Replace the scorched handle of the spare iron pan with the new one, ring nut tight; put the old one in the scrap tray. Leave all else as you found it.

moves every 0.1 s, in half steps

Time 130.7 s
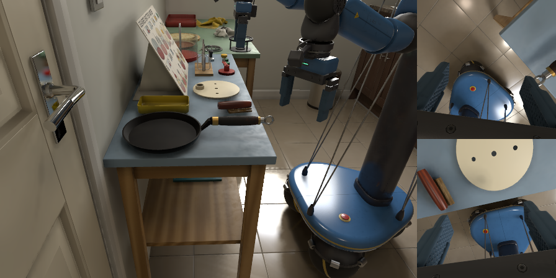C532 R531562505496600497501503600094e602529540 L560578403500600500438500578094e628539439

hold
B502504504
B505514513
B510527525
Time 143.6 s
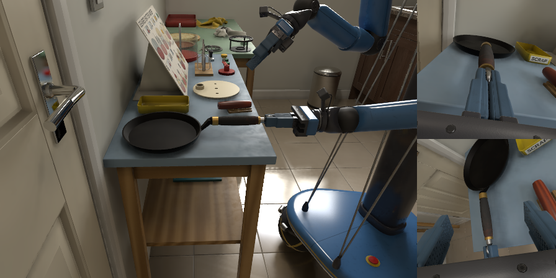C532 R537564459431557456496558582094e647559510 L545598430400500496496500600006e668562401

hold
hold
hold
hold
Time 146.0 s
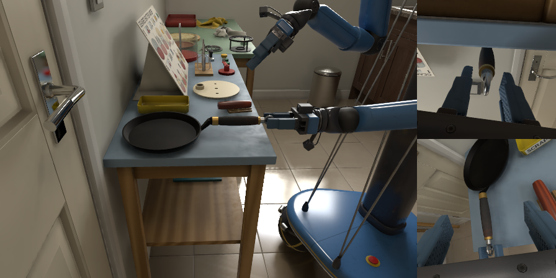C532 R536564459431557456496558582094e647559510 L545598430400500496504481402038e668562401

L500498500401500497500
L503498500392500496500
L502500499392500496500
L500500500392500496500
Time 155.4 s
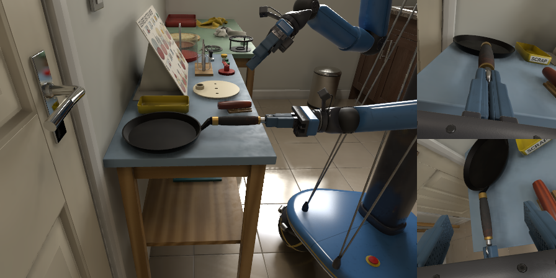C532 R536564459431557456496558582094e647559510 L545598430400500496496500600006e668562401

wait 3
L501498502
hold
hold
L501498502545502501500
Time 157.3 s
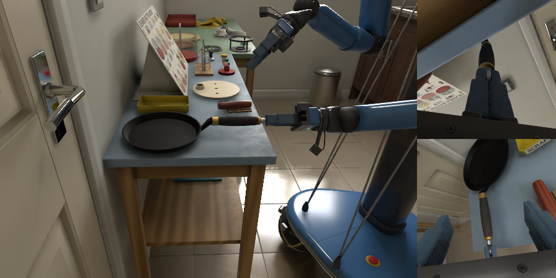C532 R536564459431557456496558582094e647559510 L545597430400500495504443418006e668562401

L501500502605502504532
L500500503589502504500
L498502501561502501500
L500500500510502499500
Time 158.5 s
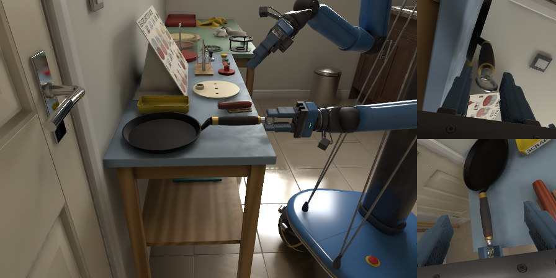C532 R536564459431557456496558582094e647559510 L545597430400500496500400494038e668562401

L500500500392500496500
L500500500392500496500
L500498500391500497500
L500498500391500497500
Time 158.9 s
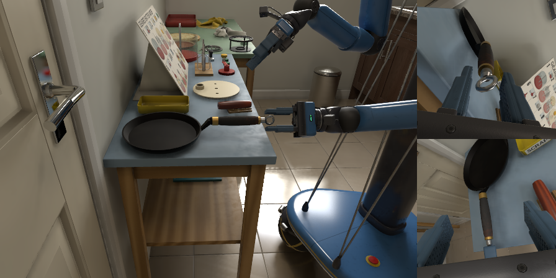C532 R536564459431557456496558582094e647559510 L545597430400500496498428569038e668562401

L500500500391498497462
L501500502391498497500
L501500502398500496500
L500498500438500497500
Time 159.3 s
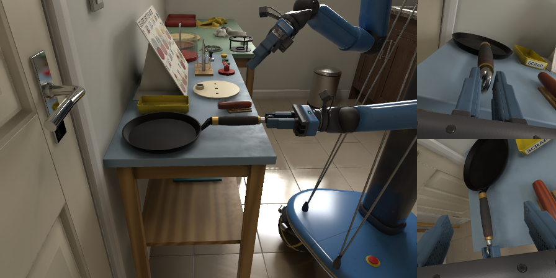C532 R536564459431557456496558582094e647559510 L545597430400500496496496600012e668562401

L500498500479500499500
L500500500
hold
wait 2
L500500500545502501500
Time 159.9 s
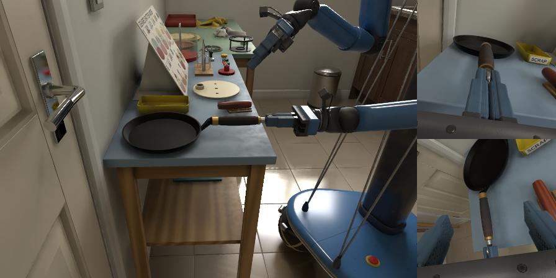C532 R537564459431557456496558582094e647559510 L545597430400500495495495600006e668562401

L500500500593502503500
L501500502608502504500
L500500503608502504500
L500500503609502503500
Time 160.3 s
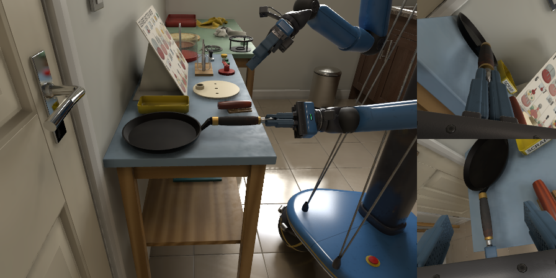C532 R536564459431557456496558582094e647559510 L545597430400499495497431573006e668562401

L501500502609502503500
L500500500609502503500
L500500500610502504500
L501500502610502504500
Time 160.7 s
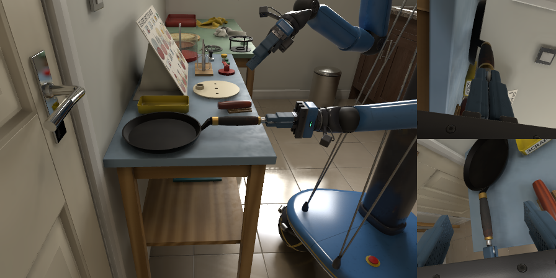C532 R537564459431557456496558582094e647559510 L545597430400500495501401487006e668562401

L500500503610502504500
L500500503608502504500
L500500500608502504500
L500500500610502504500
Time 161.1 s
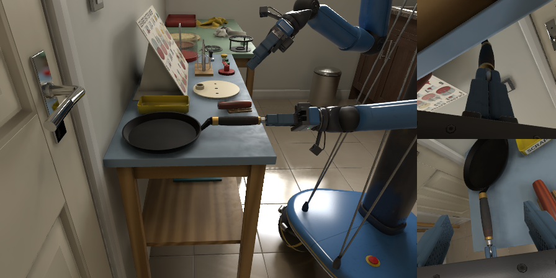C532 R537564459431557456496558582094e647559510 L546597430400500495504434425006e668562401

L500500500606502505532
L500500500586502504500
L498500501559502503500
L498498501511502501500
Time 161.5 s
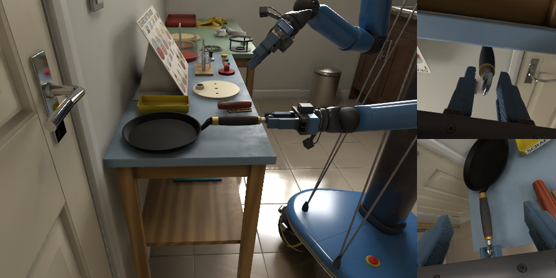C532 R536564459431557456496558582094e647559510 L545598430400500496504494400037e668562401

L501498502462500498500
L501500502424500496500
L500500500401500497500
L500500500392500496500
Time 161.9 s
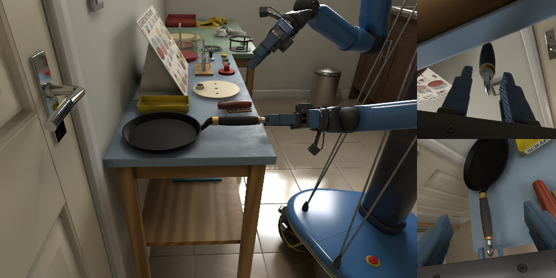C532 R537564459431557456496558582094e647559510 L545597430400500496503438422038e668562401

L500498500391500497500
L500498500391500497500
L500500500390500496500
L500500500391500494500
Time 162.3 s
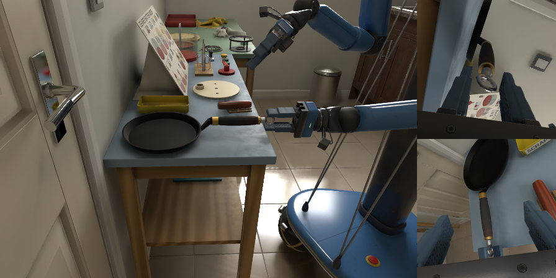C532 R536564459431557456496558582094e647559510 L545597430400500496500400494038e668562401

L500500500392500496500
L500500500391500497500
L500500500391500497500
L500498500391500497500
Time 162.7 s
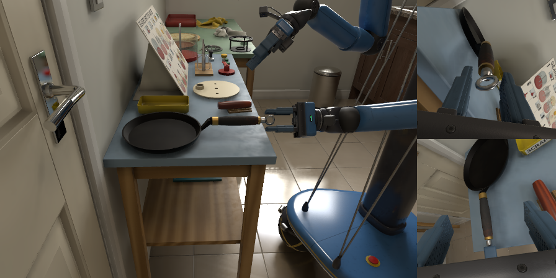C532 R536564459431557456496558582094e647559510 L545597430400500496497428569038e668562401

L500498500391500497462
L500500500391498497500
L502500499398498496500
L500500500438500497500
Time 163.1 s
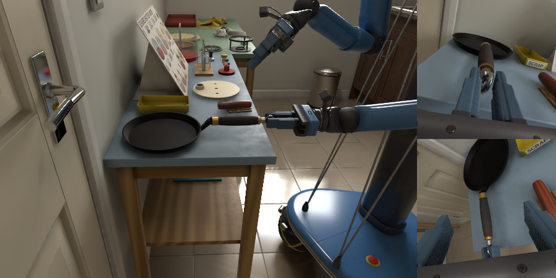C532 R536564459431557456496558582094e647559510 L545597430400500496496496600012e668562401

L500500500
L500500500497500500500
hold
hold
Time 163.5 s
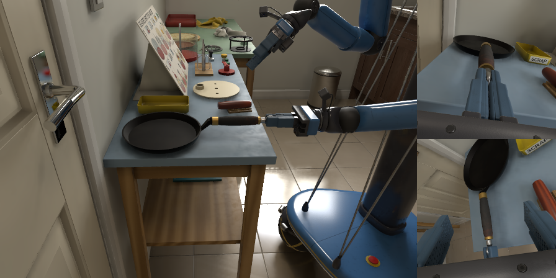C532 R537564459431557456496558582094e647559510 L545597430400500496496500600006e668562401

hold
hold
L501500502545502501500
L501500502593502503500
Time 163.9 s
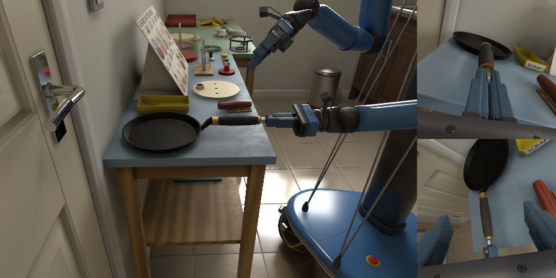C532 R536564459431557456496558582094e647559510 L545597430400500496496476597006e668562401

L501500502608502504500
L501500502608502504500
L501500502609502503500
L501500502609502503500
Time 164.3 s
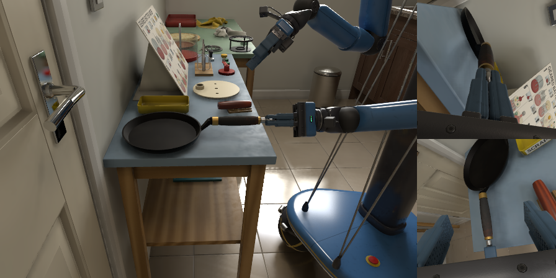C532 R536564459431557456496558582094e647559510 L546597430400499495498412548006e668562401

L501500502609502503500
L501500502610502504500
L501500502610502504500
L501500502609502503500
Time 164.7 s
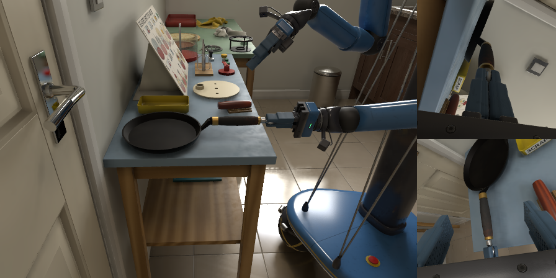C532 R536564459431557456496558582094e647559510 L546597430400500495502406467006e668562401

L501500502608502504500
L500500500609502506500
L500500500610502504500
L500498500606502505532
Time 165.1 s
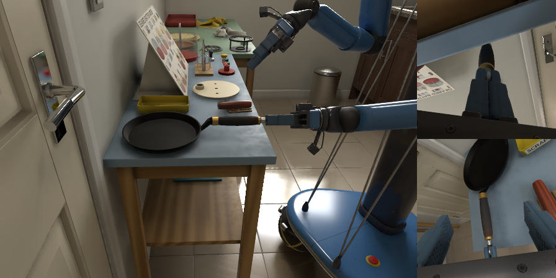C532 R537564459431557456496558582094e647559510 L546597430400500495504452413006e668562401

L501500502588502505500
L500500503559502503500
L500498503510502499500
L500498500462502498500
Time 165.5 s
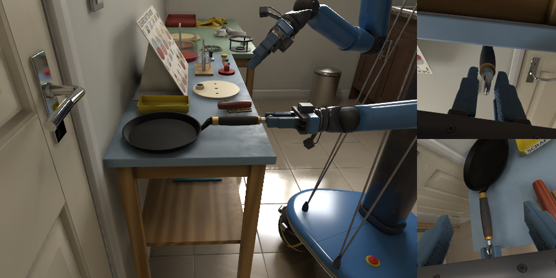C532 R537564459431557456496558582094e647559510 L546597430400500496504487401031e668562401

L500500500423500499500
L500500500401500497500
L500498500392500496500
L500498500391500497500
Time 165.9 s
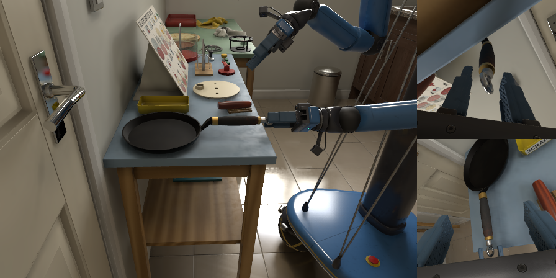C532 R536564459431557456496558582094e647559510 L546597430400500496503423436038e669562401

L500500500391500497500
L500500500391498494500
L500500500391498494500
L500500500391500497500
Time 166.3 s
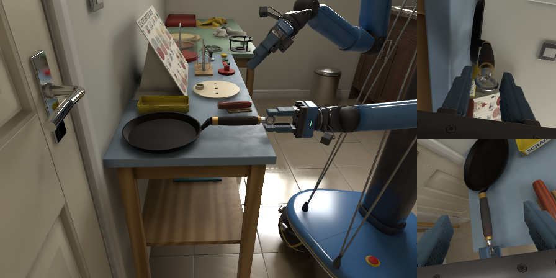C532 R536564459431557456496558582094e647559510 L546597430400500496499401514038e669562401

L500500500391500497500
L500498500391500497500
L500498500391500494500
L500500500391500494462
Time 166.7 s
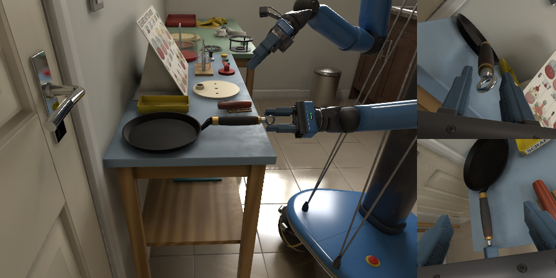C532 R536564459431557456496558582094e647559510 L545597430400500496496444583038e669562401

L501500502391500497500
L500500500399500498500
L500500500438500497500
L500500500477500498500
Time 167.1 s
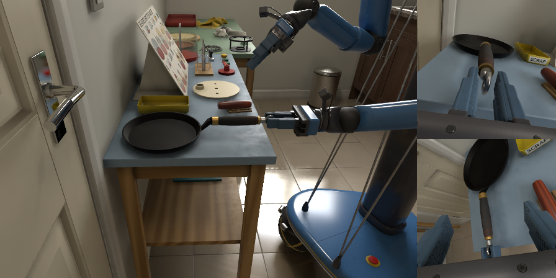C532 R536564459431557456496558582094e647559510 L546597430400500496496500600016e668562401

hold
hold
hold
hold
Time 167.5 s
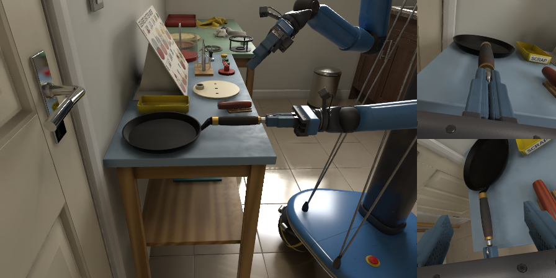C532 R536564459431557456496558582094e647559510 L546597430400500496496500600006e668562401

hold
hold
hold
hold
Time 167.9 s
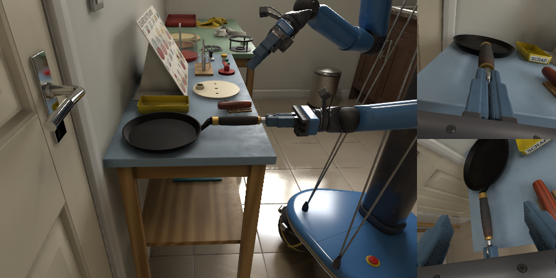C532 R537564459431557456496558582094e647559510 L546597430400500496496500600006e668562401

hold
L501500502544500503500
L501500502586500504500
L501500502600502505500
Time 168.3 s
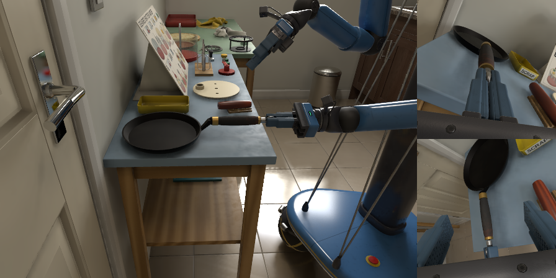C532 R536564459431557456496558582094e647559510 L546597430400500495496459591006e668562401

L502500499602502504500
L503500500602502504500
L501500502602502504500
L501500502602502504500
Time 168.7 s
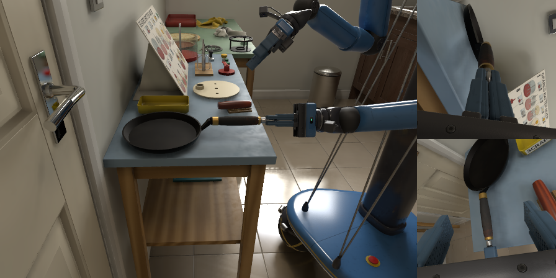C532 R536564459431557456496558582094e647559510 L546597430400499495499407536006e668562401

L501500502602502504500
L501500502602502504500
L501500502602502504500
L501500502602502504500
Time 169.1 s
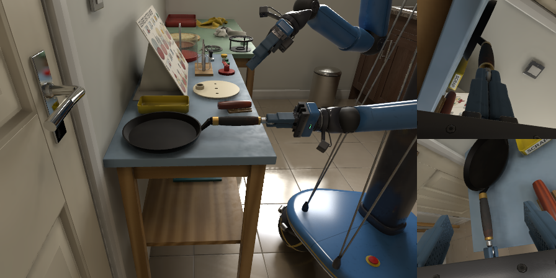C532 R536564459431557456496558582094e647559510 L546597430400499495502408461006e668562401

L501500502602502504500
L501500502602502504500
L503500500602502504500
L503500500602502504500
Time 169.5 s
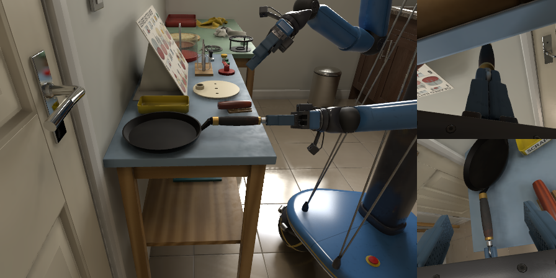C532 R536564459431557456496558582094e647559510 L546597430400499495505462407006e668562401

L503500500602502504500
L501500502602502504500
L501500502601502502500
L503500500601502502500
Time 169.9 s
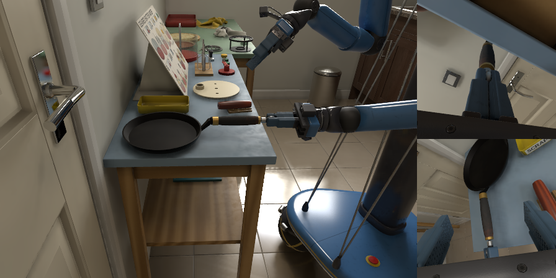C532 R537564459431557456496558582094e647559510 L546597431400500496504529404006e669562401

L504502499595500504500
L511502501559500503500
L521500501
L526498499
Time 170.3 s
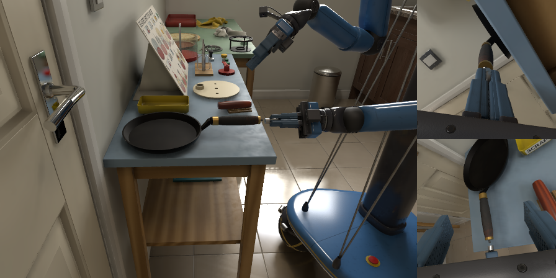C532 R536564459431557456496558582094e647559510 L549598430400500496503568427006e671562400

L524498501493500501500
L514500501457500499500
L506500501419500497500
L500498500401500497500
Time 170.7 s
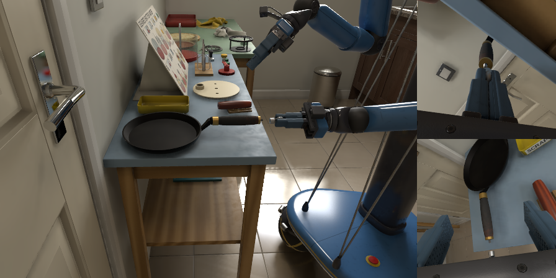C532 R537564459431557456496558582094e647559510 L552598431400500496504532405006e673562398

L498498501398500496500
L500498500398500496500
L500500500398500496500
L500500500398500496500
